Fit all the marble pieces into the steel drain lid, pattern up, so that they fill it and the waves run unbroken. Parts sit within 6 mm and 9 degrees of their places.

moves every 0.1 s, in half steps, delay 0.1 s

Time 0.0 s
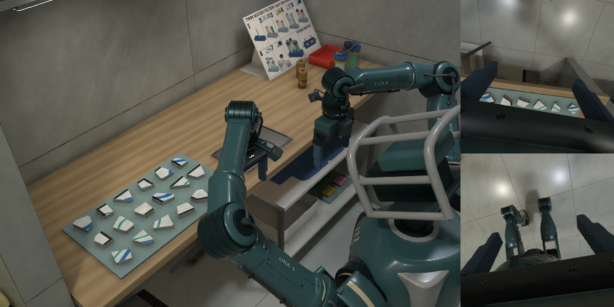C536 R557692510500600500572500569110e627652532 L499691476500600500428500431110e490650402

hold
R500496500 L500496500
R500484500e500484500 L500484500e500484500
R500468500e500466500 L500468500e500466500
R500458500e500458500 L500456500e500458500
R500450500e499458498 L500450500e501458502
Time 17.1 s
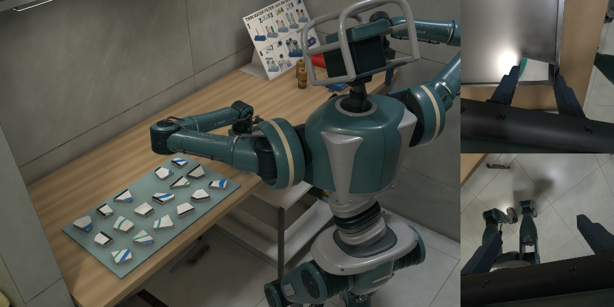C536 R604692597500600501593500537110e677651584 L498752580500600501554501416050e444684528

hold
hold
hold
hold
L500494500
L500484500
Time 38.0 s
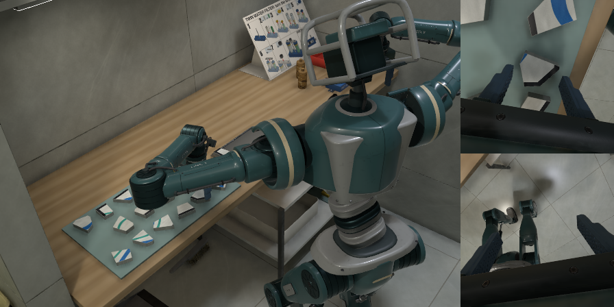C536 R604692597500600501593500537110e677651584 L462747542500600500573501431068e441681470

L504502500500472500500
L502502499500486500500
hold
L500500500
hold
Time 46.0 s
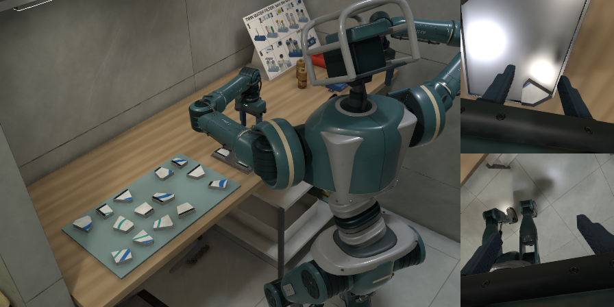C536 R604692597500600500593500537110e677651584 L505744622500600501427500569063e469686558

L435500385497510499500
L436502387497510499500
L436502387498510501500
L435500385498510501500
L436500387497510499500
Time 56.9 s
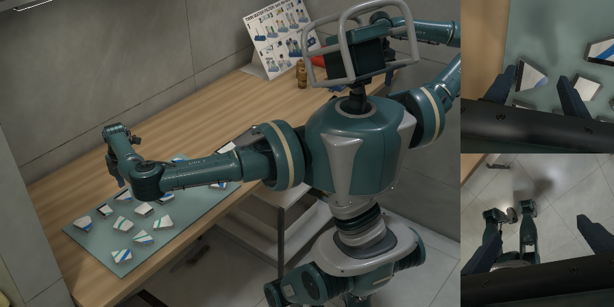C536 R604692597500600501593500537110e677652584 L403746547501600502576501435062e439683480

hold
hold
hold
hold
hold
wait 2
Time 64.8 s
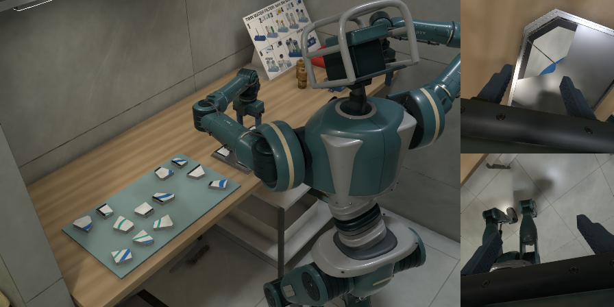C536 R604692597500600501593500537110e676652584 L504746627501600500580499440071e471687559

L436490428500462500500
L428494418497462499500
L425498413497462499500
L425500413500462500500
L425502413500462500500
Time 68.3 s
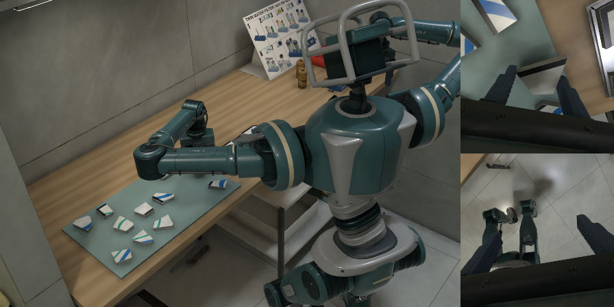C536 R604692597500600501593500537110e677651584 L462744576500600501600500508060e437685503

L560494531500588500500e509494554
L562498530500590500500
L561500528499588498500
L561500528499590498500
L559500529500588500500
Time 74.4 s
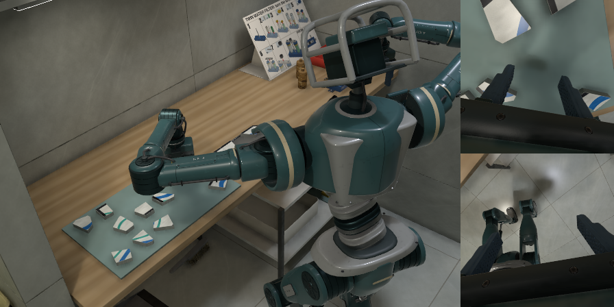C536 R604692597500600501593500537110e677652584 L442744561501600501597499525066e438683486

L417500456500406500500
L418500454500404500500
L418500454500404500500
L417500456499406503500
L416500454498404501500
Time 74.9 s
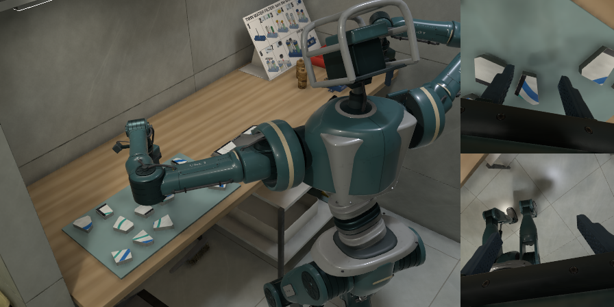C536 R604692597500600501593500537110e677652584 L419743548501600502539498592066e440682476

L417502452500404500500
L415504453500404500500
L419506455500410500500
L423510458498418501500
L435512465499434503500
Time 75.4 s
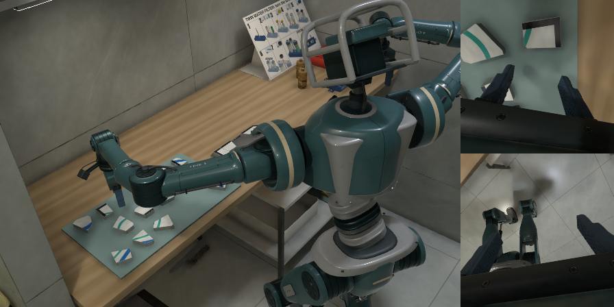C536 R604692597500600501593500537110e677652584 L396745536501600502452499588066e440682474

L458514477499456503500
L478510489500478500500
L492504498500492500500
hold
L502500499
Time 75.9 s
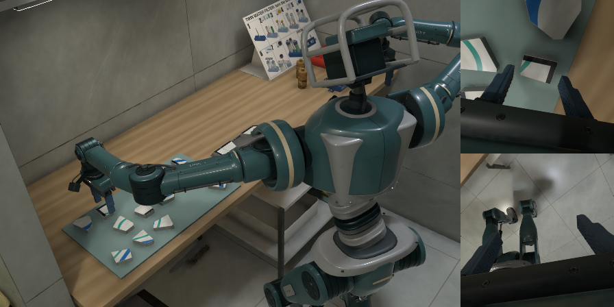C536 R604692597500600501593500537110e677652584 L387747531500600502428499570066e439683477

hold
hold
L500510500500500500497
L502520499
L502522499
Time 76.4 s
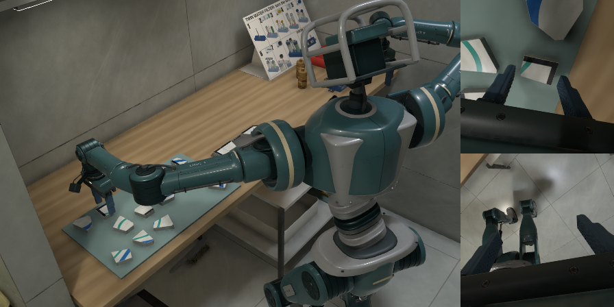C536 R604692597500600501593500537110e677652584 L388748531500600501428499570063e439683476

L500516500
L498508501
hold
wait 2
L500500500500500500483
hold
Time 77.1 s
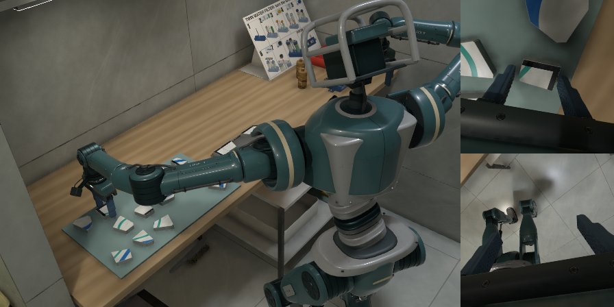C536 R604692597500600501593500537110e677652584 L388752531500600501429499570063e439684477

hold
hold
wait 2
L502494499500500500493
L500482500
L505472504500506500500
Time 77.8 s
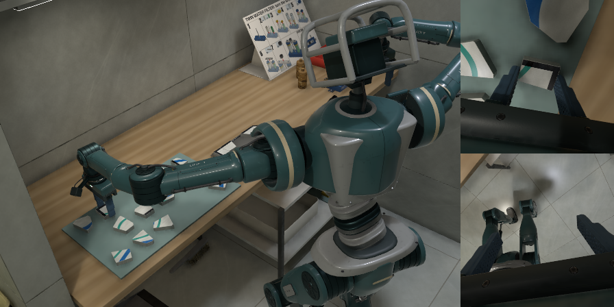C536 R604692597500600501593500537110e677652584 L388751531500600501429499570052e439684477

L516470509500518500500
L535474522500532500500
L557482537500548500500
L580488550500560500500
L597492561500564500500
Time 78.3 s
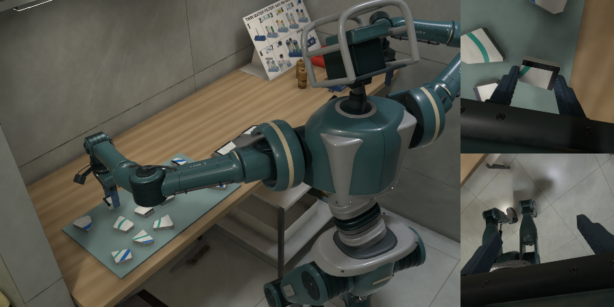C536 R604692597500600501593500537110e677652584 L395744536500600501447499585051e440682475

L607496567499562498500
L611500570499562498500
L612502571500564500500
L610500568500562500500
L610500568499562498500e490508553
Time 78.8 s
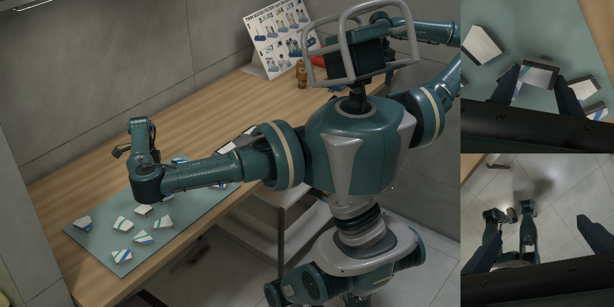C536 R604692597500600501593500537110e677652584 L425743554500600501506499600051e439684479

L611500570499562498500e492506568
L609498571502562499500
L610500568502562499500
L610500568499562498500
L611500570499562498500
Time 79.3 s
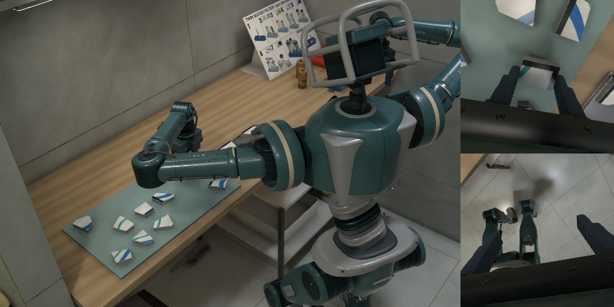C536 R604692597500600501593500537110e676652584 L452743571500600501557499582051e437686499

L609500571500562500500
L610500568500562500500e530502606
L611500570502562499500
L609498571502562499500
L611498570502562499500
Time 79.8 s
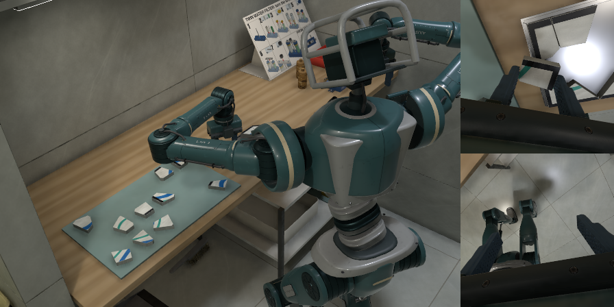C536 R604692597500600501593500537110e676652584 L486744591501600500595499530051e445689528

L610500568502562499500
L610502568500562500500
L608504569500562500500
L601508564502562499500
L587510555502562499500
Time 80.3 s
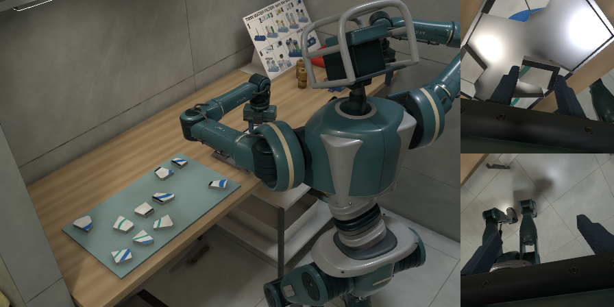C536 R604692597500600501593500537110e676652584 L517744610501600499595499470052e466690555

L564512543502554499500
L540512528502538499500
L519510515502522499500
L507506505
hold
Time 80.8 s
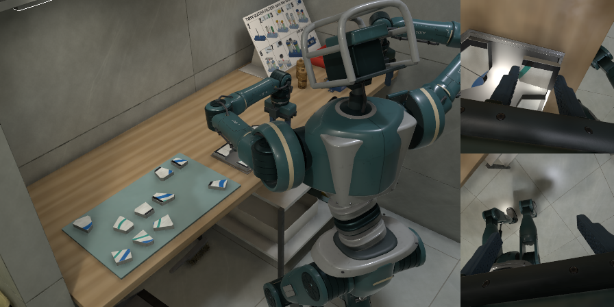C536 R604692597500600501593500537110e676652584 L533747620501600500574499433051e481691565

hold
hold
L497502499
L497506499
L500514500
L500518500
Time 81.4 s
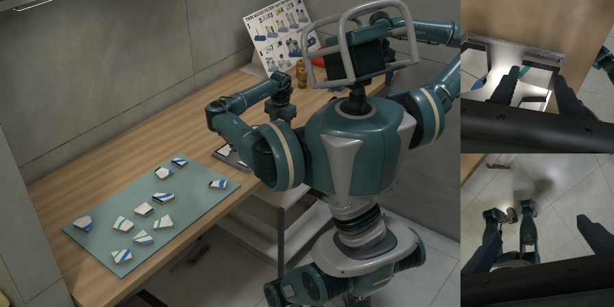C536 R604692597500600501593500537110e676652584 L533748620501600500574499433051e481691565

L503516501
L504510500
L504506500
L503504501
L500502500
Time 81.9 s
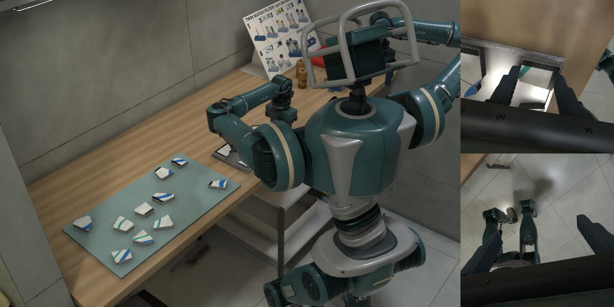C536 R604692597500600501593500537110e676652584 L534752620501600500574499433051e482693565

hold
hold
L500500500498500501518
hold
L500500500500500500500
hold
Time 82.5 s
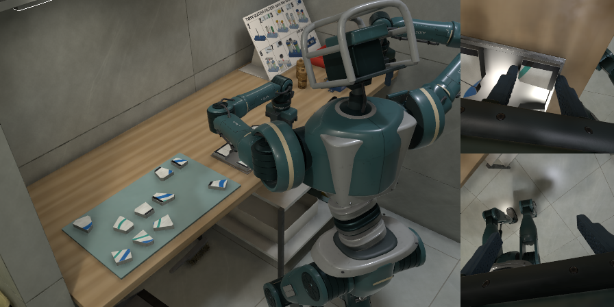C536 R604692597500600501593500537110e676652584 L534752620501600500574499433060e482693565

hold
hold
L500496500
L500484500
L495474496500494500500
L488470486500486500500
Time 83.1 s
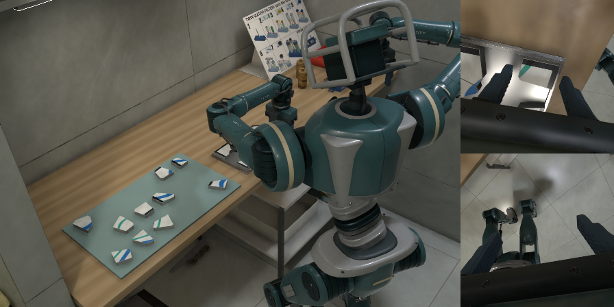C536 R604692597500600501593500537110e676652584 L534750620501600500574499433069e482692565

L473472471500480500500
L455480451500478500500
L439488433500476500500
L427494419500476500500
L420498411498476501500
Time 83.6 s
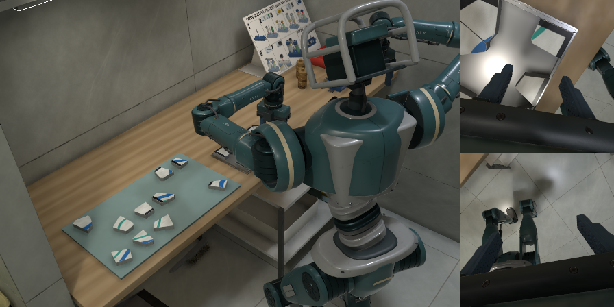C536 R604692597500600500593500537110e676652584 L524744610501600501585500448069e469690558

L418500408498476501500
L419500410499478498500
L418500408499478498500
L418500408498476501500
L418502408498476501500e453486384
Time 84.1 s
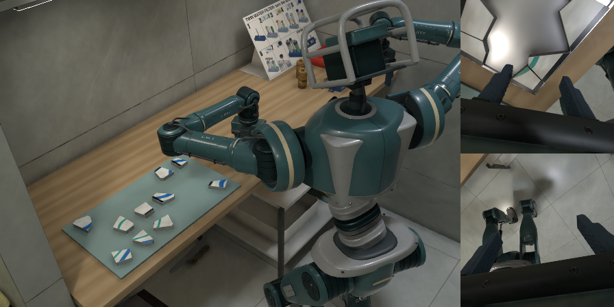C536 R604692597500600500593500537110e676652584 L502744585501600501595499468069e447690532

L418502408498476501500
L419502410498476501500
L419500410497476499500
L418498408499478498500
L418500408500478500500
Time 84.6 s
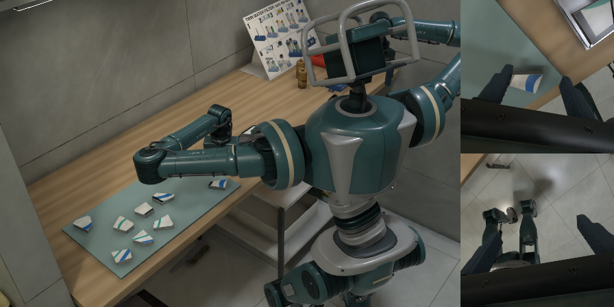C536 R604692597500600500593500537110e677651584 L479744560500600501600500490069e437686497

L419500410498476501500
L417500411498476501500
L419500410500476500500e545480387
L419502410500476500500e553484396
L419504410500476500500e556484410
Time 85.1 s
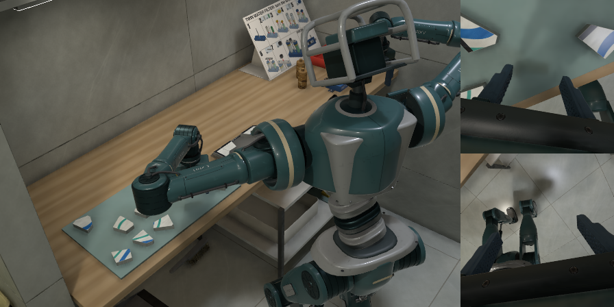C536 R604692597500600500593500537110e677651584 L456744535500600501599499513069e445679461

L425508416498476501500
L435512426498478501500
L450512445501478502500
L467514464501478502500
L482510480498484501500
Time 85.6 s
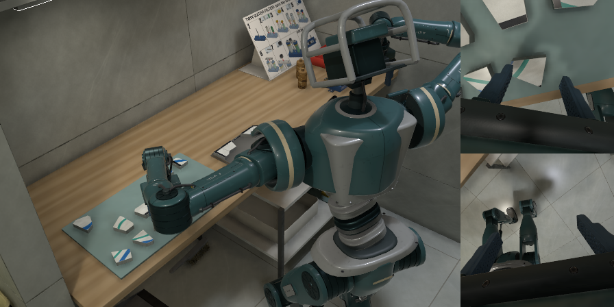C536 R604692597500600501593500537110e677652584 L437746514500600502594500535069e458675443

L494504494
hold
hold
L497506499500498500500
L496512497
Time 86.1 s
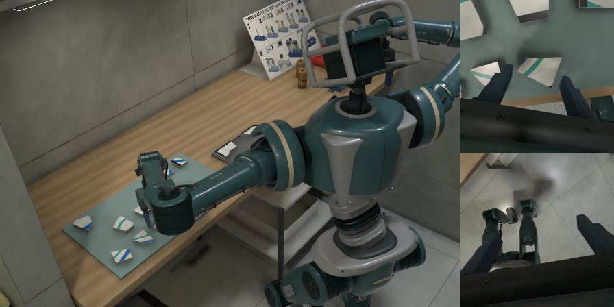C536 R604692597500600501593500537110e677652584 L434748512500600501591500541069e459674442

L497516499500498500500
L500518500
L500512500
hold
hold
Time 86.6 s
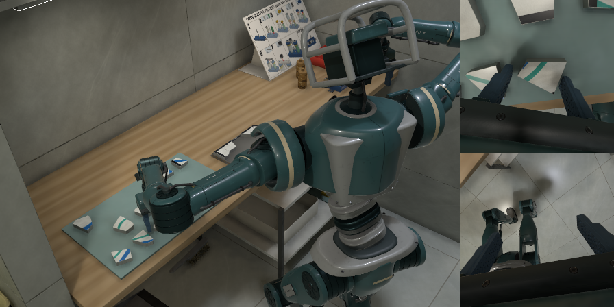C536 R604692597500600501593500537110e677652584 L434751512500600501590500543069e458674443

L500500500500500500483
hold
hold
hold
L500498500
L500488500
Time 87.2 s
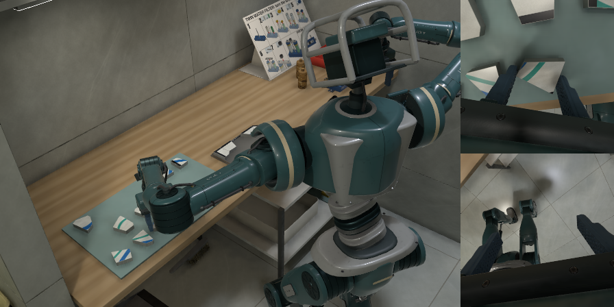C536 R604692597500600501593500537110e677652584 L434751512500600501590500543058e458674443

L501474502500500500493e504506495
L510470510500502500504e503508494
L519472522
L534478541500504500500
L551484561
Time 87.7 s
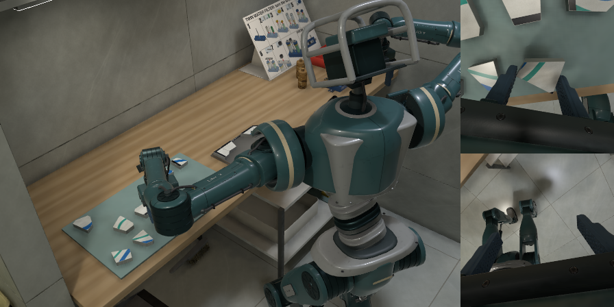C536 R604692597500600501593500537110e677652584 L437745515499600501591500542058e458675443

L568492579500504500500
L580496593500504500500
L584498600500504500500
L585498602500504500500
L586500599500504500500
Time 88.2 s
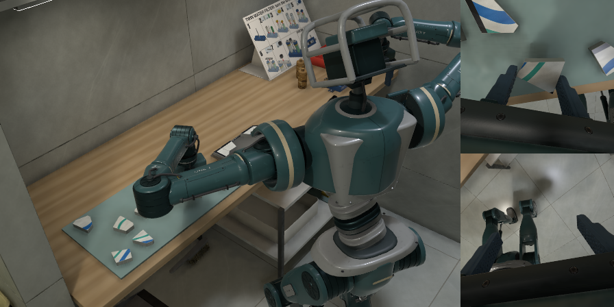C536 R604692597500600501593500537110e677652584 L458743539499600500593500538058e445679462

L585500597502504499500e467524636
L584500600501504497500
L581498599
L585500597500504500500
L586500599
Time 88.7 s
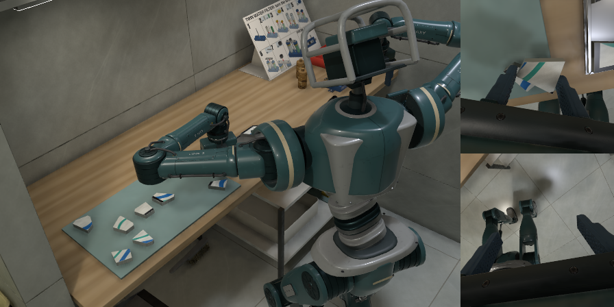C536 R604692597500600501593500537110e677652584 L481743566500600500594500535058e437686500

L586502599502504499500
L582506597502504499500
L574510585502504499500
L561512570502504499500e546502577
L539514547502504499500
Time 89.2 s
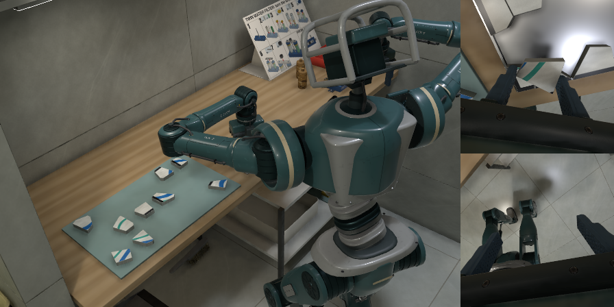C536 R604692597500600501593500537110e676652584 L502744589501600499595500532058e449691535

L522512529502504499500
L509508513
hold
hold
hold
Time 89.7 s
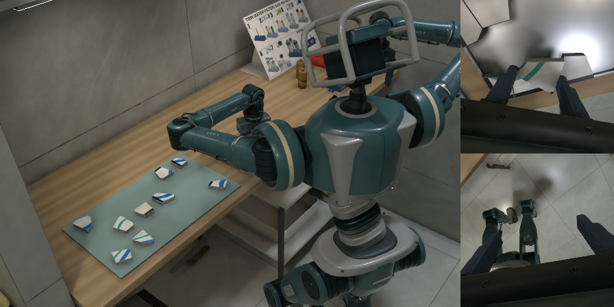C536 R604692597500600501593500537110e677652584 L508747597501600500596499530058e454691543

hold
L500502500
L500506500
L500510500
L500512500
L500512500
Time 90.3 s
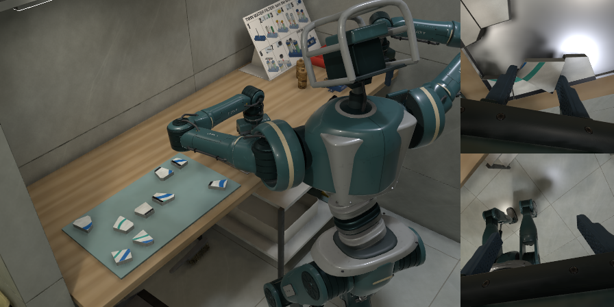C536 R604692597500600501593500537110e677652584 L508748597501600500596499530058e454692543

L501510502
L500506500
hold
hold
hold
L500500500500500500510
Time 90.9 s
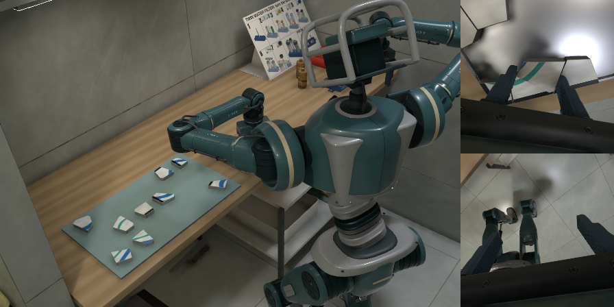C536 R604692597500600501593500537110e677652584 L508750597501600500596499529058e454693543

L500500500500500500506
hold
hold
L500494500
L500484500
L496478497500498500500
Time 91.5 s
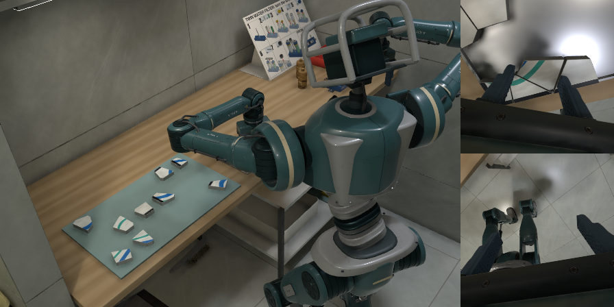C536 R604692597500600501593500537110e677652584 L508750597501600500596499529064e454693543

L485476492500492500500
L464480481500488500500
L442486465500486500500
L421492452500484500500
L404496441500484500500
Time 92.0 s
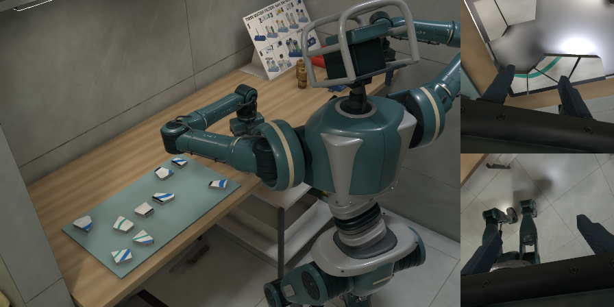C536 R604692597500600500593500537110e677652584 L500744592501600500593499537064e449690536

L391498434500486500500
L389498433500486500500
L389500433498484501500
L389500433498484501500
L389500433500486500500
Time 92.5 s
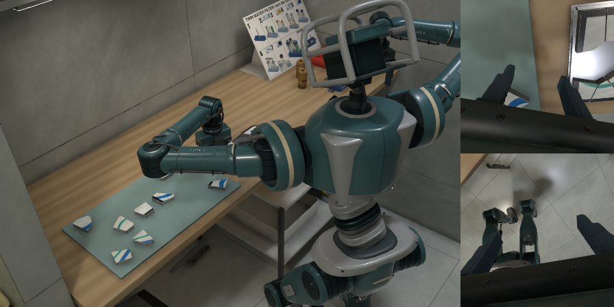C536 R604692597500600500593500537110e677652584 L471744575501600501586499550064e438688506

L391500434500486500500
L391500434498484501500
L390500435498484501500
L389500433500486500500
L391500434500486500500
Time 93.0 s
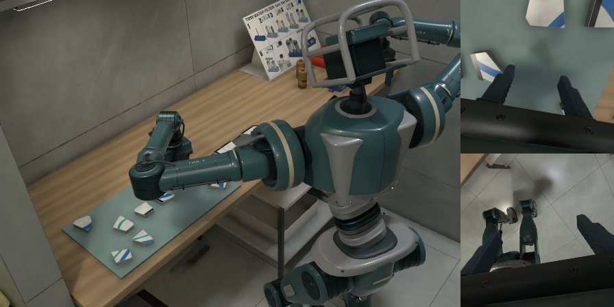C536 R604692597500600500593500537110e677652584 L440744557501600501578499562064e438684481

L390500435501484502500
L390500435501486502500
L390500432498486501500
L391500434498484501500
L391502434500484500500
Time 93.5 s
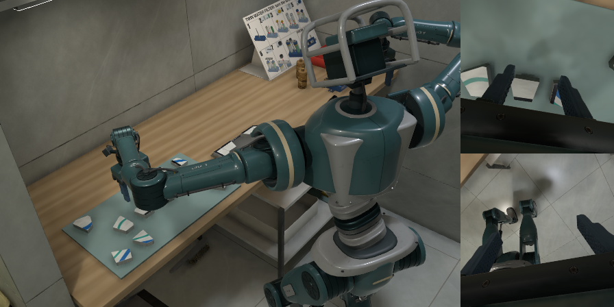C536 R604692597500600501593500537110e677652584 L409744538501600501569498573064e441681470

L390504435501486502500
L397508440499486503500
L413512449498484501500
L434514463500486500500
L458514477499486503500
